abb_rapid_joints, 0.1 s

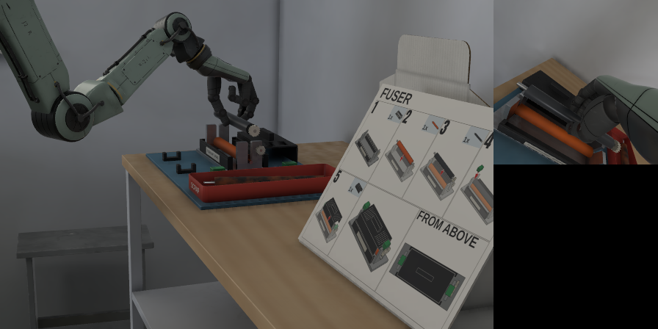R joints -24 20 105 -20 -83 24, 670 200 121, 14 -1 -99, 99 -9 14, 20, tips 19 36 148, 31 74 150, 8 75 149, -13 52 67. Torso joints 646. Base. Camera -44 -1432 411, 41 89 -22, 91 -42 1
MoveAbsJ [-24.0,19.6,104.5,-20.3,-83.2,24.4], vmax, fine, tool0;
g_MoveTo 19.5;
Set_thumb [19.4,35.7,148.5];
Set_index [31.2,73.8,150.0];
Set_middle [8.5,74.8,149.4];
Set_ring [-13.4,52.1,67.1];
Set_torso [645.9];
Set_base [0.0,0.0,0.0];

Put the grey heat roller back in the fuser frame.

MoveAbsJ [-24.2,19.6,104.9,-20.2,-84.0,24.3], vmax, fine, tool0;
g_MoveTo 5.1;
Set_thumb [23.3,70.7,134.7];
Set_index [28.0,55.6,143.1];
Set_middle [7.2,58.3,142.2];
Set_base [0.2,0.0,0.0];
